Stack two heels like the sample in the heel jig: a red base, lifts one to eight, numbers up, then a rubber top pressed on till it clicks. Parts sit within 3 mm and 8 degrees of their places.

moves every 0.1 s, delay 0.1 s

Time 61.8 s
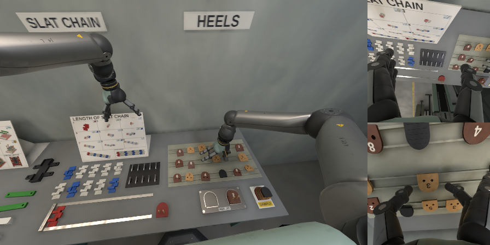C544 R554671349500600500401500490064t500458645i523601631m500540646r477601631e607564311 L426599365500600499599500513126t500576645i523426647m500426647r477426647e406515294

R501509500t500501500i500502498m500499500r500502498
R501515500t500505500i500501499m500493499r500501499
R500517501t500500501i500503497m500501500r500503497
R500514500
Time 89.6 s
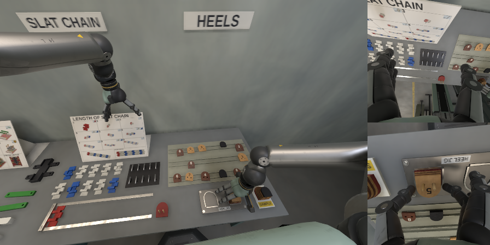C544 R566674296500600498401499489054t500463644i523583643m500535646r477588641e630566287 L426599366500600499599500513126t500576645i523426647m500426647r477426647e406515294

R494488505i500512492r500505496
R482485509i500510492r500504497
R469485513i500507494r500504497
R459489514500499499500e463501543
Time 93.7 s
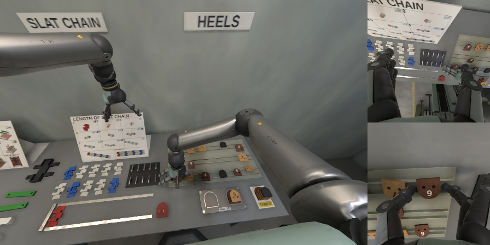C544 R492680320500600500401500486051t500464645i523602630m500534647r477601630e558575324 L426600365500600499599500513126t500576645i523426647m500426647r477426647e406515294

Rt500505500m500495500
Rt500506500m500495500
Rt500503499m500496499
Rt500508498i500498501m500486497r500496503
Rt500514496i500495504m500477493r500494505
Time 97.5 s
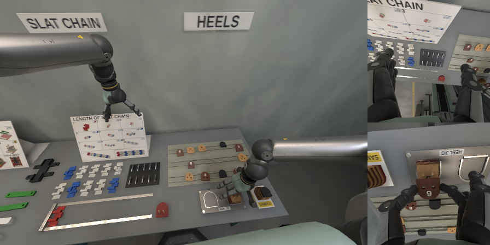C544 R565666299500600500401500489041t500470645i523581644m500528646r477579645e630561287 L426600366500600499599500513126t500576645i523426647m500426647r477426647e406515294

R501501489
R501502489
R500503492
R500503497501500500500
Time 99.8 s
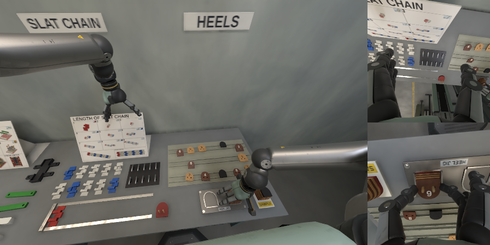C544 R566673294500600500401500489041t500470645i523581644m500528646r477578645e630565287 L426600366500600499599500513126t500576645i523426647m500426647r477426647e406515294

hold
Rt500499500m500501500r500499500
Rt500499500
Rt500495500i500501499m500505500r500501499
Rt500494500i500511493m500506500r500512493
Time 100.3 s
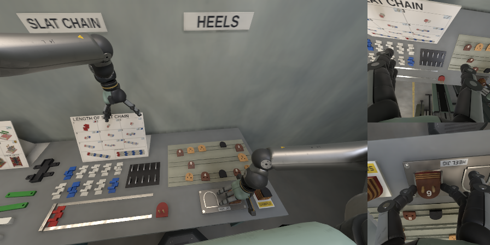C544 R565673294500600500401500489046t500467645i523581644m500531647r477578645e630565287 L426600366500600499599500513126t500576645i523426647m500426647r477426647e406515294

Ri500514492m500505500r500514492
Rt500498500i500513491m500502500r500514492
R500496501i500512491r500511493
R501491504499500500500r500509493
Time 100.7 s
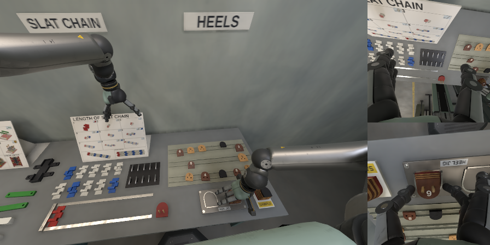C544 R565673294500600500401500489055t500462645i523593637m500535647r477591638e630565287 L426600366500600499599500513126t500576645i523426647m500426647r477426647e406515294

R506486512498500500500i500507495r500508494
R514484522497500499500r500506495
R523487530496500499500
R529494534496500499500e505490495
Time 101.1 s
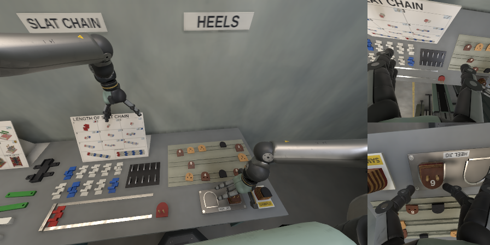C544 R569668300500600498401500489055t500463645i523602629m500535647r477602630e632561285 L426600366500600499599500513126t500576645i523426647m500426647r477426647e406515294

R533499535497500499500i500502498r500502498e503492497
R534500535497500499500i500502498e500494501
R535500535497500499500
R534500536497500499500
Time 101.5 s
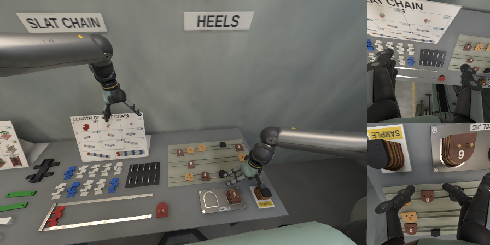C544 R583667315501600492401500489055t500463645i523601631m500535647r477601631e633558283 L426599366500600499599500513126t500576645i523426647m500426647r477426647e406515294

R533502534498500499500
R530504532498500499500
R524506524498500499500
R514507515498500499500
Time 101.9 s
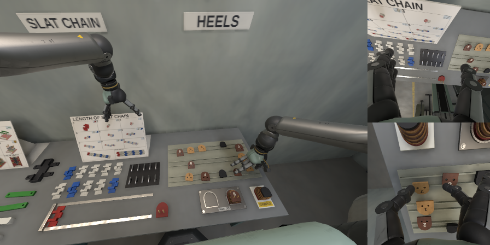C544 R597668330501599488401500489055t500463645i523601631m500535647r477601631e631558286 L426599366500600499599500513126t500576645i523426647m500426647r477426647e406515294

R505506505
R501502501
hold
hold
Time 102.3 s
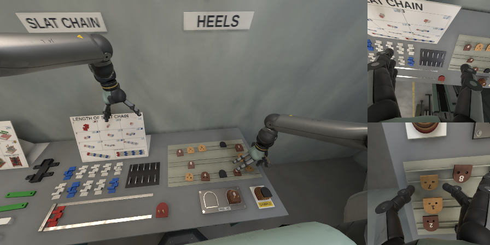C544 R601671334502599485401500489055t500463645i523601631m500535647r477601631e629559289 L426599365500600499599500513126t500576645i523426647m500426647r477426647e406515294

hold
R498505498500501500500t500502500i500502498m500498500r500502499
R498511498499501500500t500507499i500500499m500490498r500500499
R498516498t500502500i500502498m500497500r500501499
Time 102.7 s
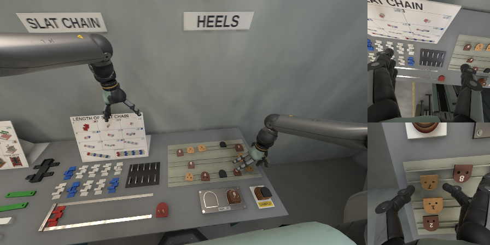C544 R601672334502599486400500490055t500463645i523601631m500535647r477601630e628559290 L426599365500600499599500513126t500576645i523426647m500426647r477426647e406515294

R498518499i500504496m500501500
R498514499t500498500i500503498
R499509499
Ri500503497
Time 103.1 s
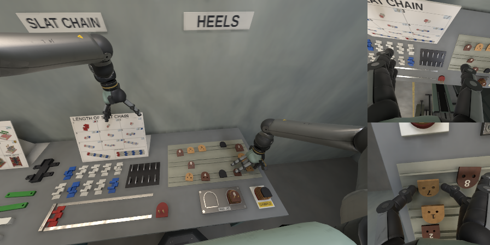C544 R601679334502599484400500490049t500465645i523600632m500532646r477603629e626562292 L426600365500600499599500513126t500576645i523426647m500426647r477426647e406515294

R500504498500500501500i500502498m500502501
Rt500499501m500503501
hold
R500503498t500501501m500500501
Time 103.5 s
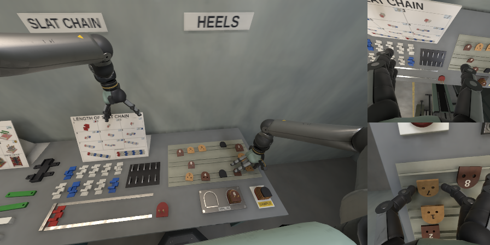C544 R601679334501599485400500490050t500465644i523602629m500532646r477602629e626563293 L426600366500600499599500513126t500576645i523426647m500426647r477426647e406515295

R500497499t500504501m500496501e499495501
R500490499
R498480503t500505500m500495500
R498476506t500505500m500495500
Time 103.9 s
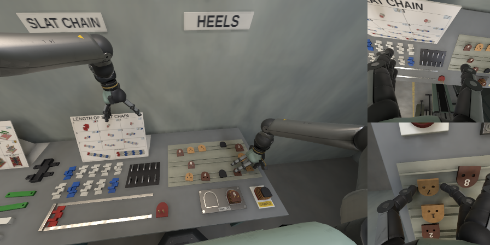C544 R601677334501599485400500490045t500467645i523602629m500530647r477602629e626561292 L426600366500600499599500513126t500576645i523426647m500426647r477426647e406515294

R498484505t500503499m500495499
R498495502t500509498i500496503m500486497r500497503
Rt500502500i500501500m500499500r500500499
R499500500t500505499i500500501m500494499r500499501
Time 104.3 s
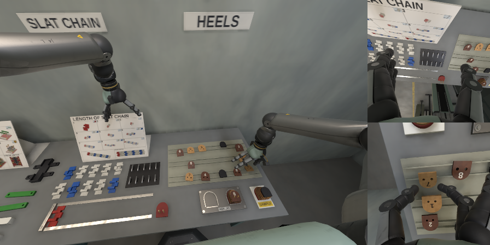C544 R600671336501599485400499490034t500472644i523602630m500523646r477602630e627559292 L426599365500600499599500513126t500576645i523426647m500426647r477426647e406515294

Rt500499501i500503498m500506502r500501499
Rr500503497
Rm500505501
R499503499
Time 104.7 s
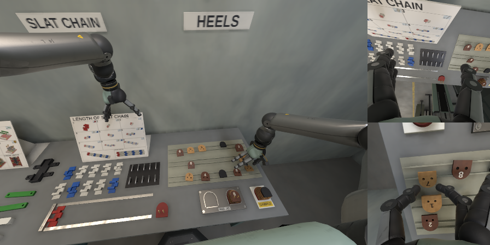C544 R600672336501599485400499490031t500474645i523603629m500523647r477601631e626559292 L426599365500600499599500513126t500576645i523426647m500426647r477426647e406515294

R499508499r500503497
R499512499
R499513499
R499511499
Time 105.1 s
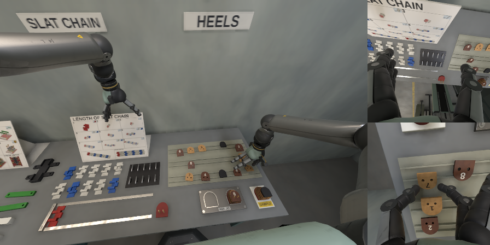C544 R600675337501599485400499490034t500473645i523603629m500525647r477600631e626560293 L426599365500600499599500513126t500576645i523426647m500426647r477426647e406515294

R499507499
R499503499
hold
hold
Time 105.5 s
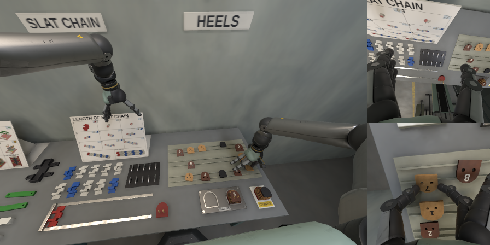C544 R600679337501599485400499490034t500473645i523603629m500525647r477600631e625562294 L426599365500600499599500513126t500576645i523426647m500426647r477426647e406515294

Rt500502500m500498500r500502498
Rt500505500m500495500
hold
Rt500505500m500500499
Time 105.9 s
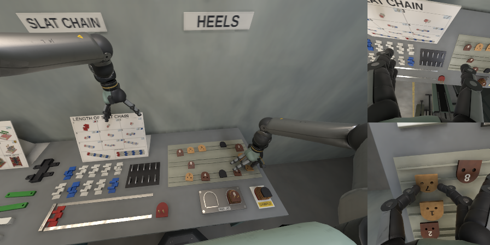C544 R600679337501599485400500490032t500475645i523603629m500524647r477600632e625562294 L426599365500600499599500513126t500576645i523426647m500426647r477426647e406515294

Rt500505500m500501500
Rt500505500m500502500
Rt500505500
Rt500505498i500499501m500492498
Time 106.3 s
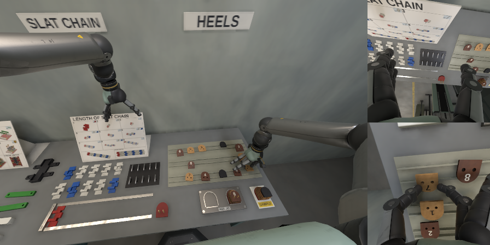C544 R600678337501599485400500490028t500478645i523603629m500524647r477599632e625562294 L426599365500600499599500513126t500576645i523426647m500426647r477426647e406515294

R499500498500500501500t500515494i500497503m500477491r500500499
Rt500523489i500494505m500465483r500497502
Rt500525488i500493506m500462481r500495504
Ri500493505r500495504
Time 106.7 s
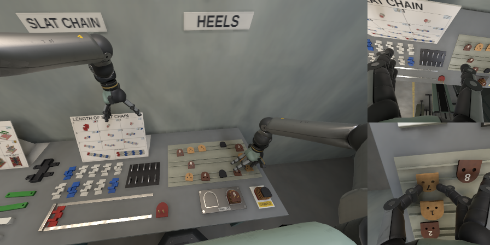C544 R600678337501599485400499490026t500479645i523599632m500523646r477595636e625562294 L426599365500600499599500513126t500576645i523426647m500426647r477426647e406515294

R499499498i500494505r500497502
Ri500493505r500498502
R499498498t500523490i500493504m500466483r500498501
Rt500517493i500494504m500474489r500497502
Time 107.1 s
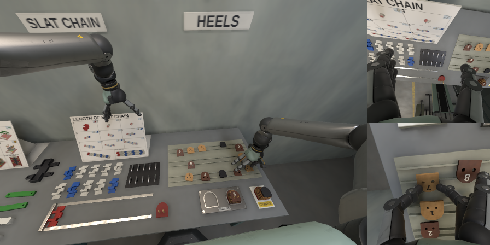C544 R600678337500599485400499490026t500479645i523591638m500523647r477591639e625562294 L426599365500600499599500513126t500576645i523426647m500426647r477426647e406515294

R499496499501500500500t500511496i500494504m500482494
R498491498502500500500i500493504
R496486496504500499500i500497502
R489481488506500499500r500502498
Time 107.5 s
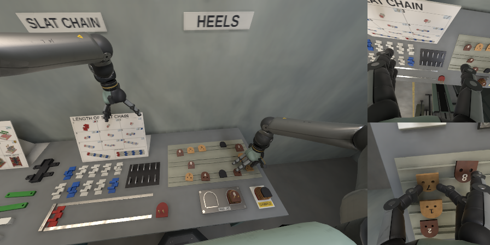C544 R600676336501599487400499490026t500479645i523583643m500523647r477586642e626561293 L426599365500600499599500513126t500576645i523426647m500426647r477426647e406515294

R481479479507500499500
R474482470508500499500
R468486466508500500500i500502499
R466488464507500500500
